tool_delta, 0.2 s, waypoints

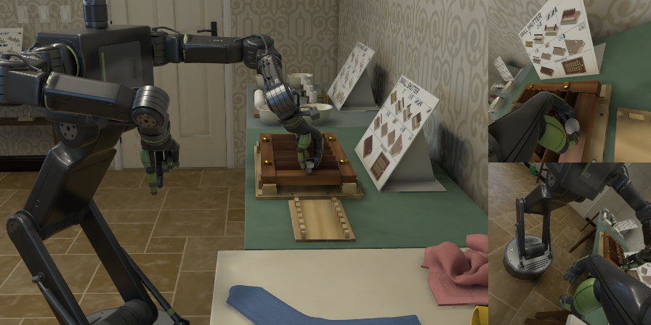R -202 437 1239, 0 100 0, -3 0 100, 26, tips 15 26 124, 23 68 126, 7 67 125, -10 41 66, -21 39 60. L 172 509 1605, -1 100 -1, -72 -1 -69, 23, tips 15 -26 124, 24 -64 126, 6 -66 125, -10 -40 65, -22 -39 59. Base. Camera 588, -1 30 95, 100 2 0

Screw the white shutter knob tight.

R500500500500500500499t500500500i500500500m500499500r500500500l500500500 L500500500500500500484t501489497i499504498m500504499r500500498l501500498 B500500500
